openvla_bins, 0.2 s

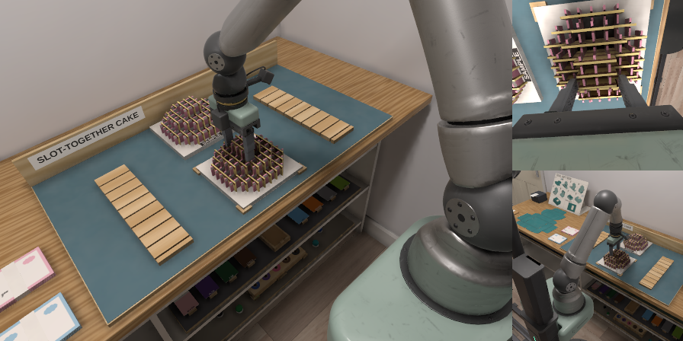R -38 -52 791, 8 72 69, 65 49 -58, 63. Base. Camera 600, -8 -72 -69

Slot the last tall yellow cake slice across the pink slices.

128 123 124 128 128 128 158 128 128 128
